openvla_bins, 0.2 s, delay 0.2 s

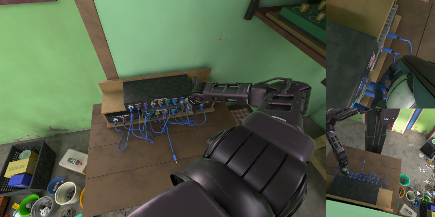R 101 -19 769, -69 14 71, 70 35 62, 1, tips 14 29 90, 16 48 91, 6 37 53, -9 36 47, -18 35 42. Base. Head -41 54. Camera 744, 0 -59 -81

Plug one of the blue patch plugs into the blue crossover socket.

129 131 126 128 128 128 0 128 131 126 129 125 126 128 128 128 128 128 128 128 128 128 128 128 128 128 128
